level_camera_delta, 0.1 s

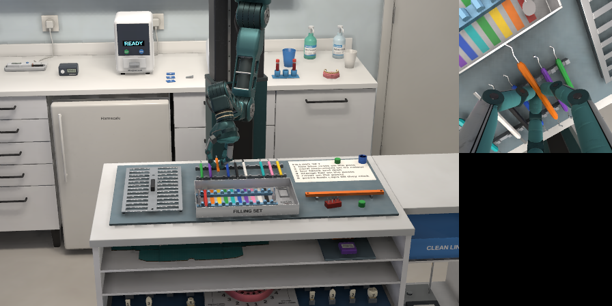R -31 1072 2296, -16 99 -1, -55 -8 83, 7, tips 0 -9 150, 14 8 154, -8 5 151. Base. Camera 1139, 0 41 91, 100 0 0

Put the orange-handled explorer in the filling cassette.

R497497444499499507493t500504498i487492493m505496497 B500500500
